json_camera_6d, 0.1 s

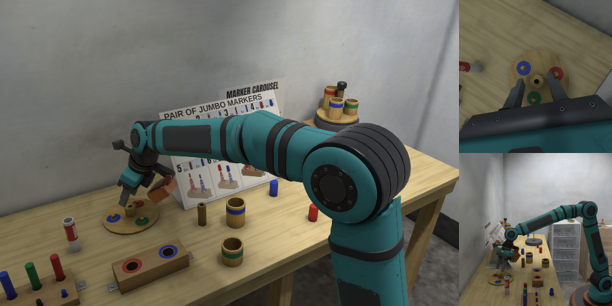R -289 124 1031, -41 73 55, 28 -47 84, 46. Camera 1483, 0 -87 -49
{"arm": {"position": [-0.289, 0.124, 1.031], "rotation": [-0.868, -0.497, 0.015, 0.282, -0.467, 0.838], "gripper": 0.046}}

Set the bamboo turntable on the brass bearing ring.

{"arm": {"position": [-0.287, 0.141, 1.040], "rotation": [-0.866, -0.499, 0.021, 0.289, -0.466, 0.837], "gripper": 0.046}}
